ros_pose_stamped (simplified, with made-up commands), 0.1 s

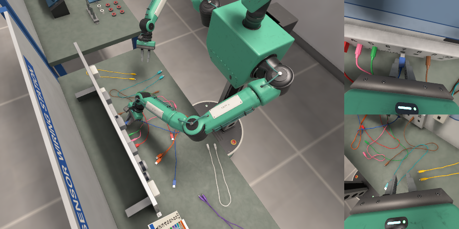R 400 -409 178, 35 46 -82, 79 -61 0, 27. L 668 -118 57, 57 0 -82, 1 -100 1, 16. Base. Camera 754 497 1216, -26 -40 -88, -87 49 3
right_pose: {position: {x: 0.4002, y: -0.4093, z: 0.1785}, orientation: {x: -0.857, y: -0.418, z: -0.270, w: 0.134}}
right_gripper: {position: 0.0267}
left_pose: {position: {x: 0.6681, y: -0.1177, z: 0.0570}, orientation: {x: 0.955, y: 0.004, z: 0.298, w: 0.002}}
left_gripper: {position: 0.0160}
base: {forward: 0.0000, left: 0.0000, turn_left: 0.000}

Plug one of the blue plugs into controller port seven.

right_pose: {position: {x: 0.4002, y: -0.4096, z: 0.1783}, orientation: {x: -0.857, y: -0.418, z: -0.270, w: 0.134}}
left_pose: {position: {x: 0.6768, y: -0.1170, z: 0.0564}, orientation: {x: 0.954, y: 0.004, z: 0.298, w: 0.002}}
left_gripper: {position: 0.0003}
base: {forward: 0.0001, left: 0.0000, turn_left: 0.000}
